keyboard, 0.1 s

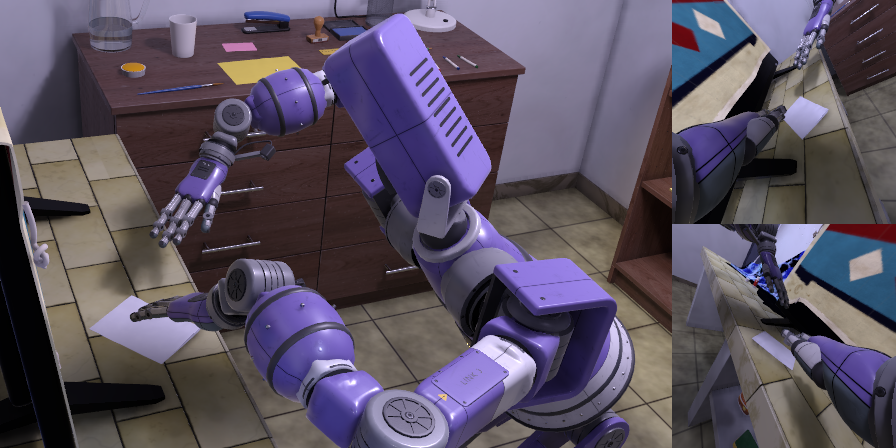R -168 902 1374, -10 97 -22, -38 -24 -89, 28, tips 56 104 75, 27 144 96, 4 150 107, -18 145 98. L -127 875 1021, -11 99 -2, 75 7 -66, 30, tips 55 -104 75, 26 -144 97, 5 -153 102, -18 -145 97. Camera 1766, 5 53 85, 100 -9 0

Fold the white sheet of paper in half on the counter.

R> d1 r2 w4 L> x1
